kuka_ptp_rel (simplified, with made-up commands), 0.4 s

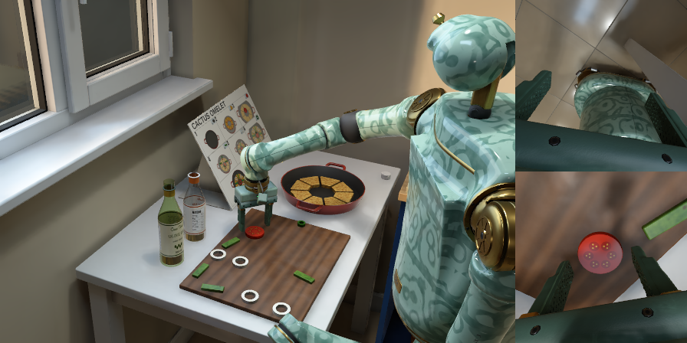R joints 48 57 -57 89 93 -96 119, 465 -388 809, 0 -1 -100, 90 44 0, 68. L joints 7 -2 -12 98 40 -122 53, 377 165 709, 0 0 -100, 0 -100 0, 110. Torso joints 337. Base. Camera 442 931 1662, 1 -89 -46, -100 -4 4

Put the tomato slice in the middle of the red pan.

R: PTP_REL {A1 -1.30, A2 -1.34, A3 -0.26, A4 -1.97, A5 -2.18, A6 2.37, A7 -1.51}
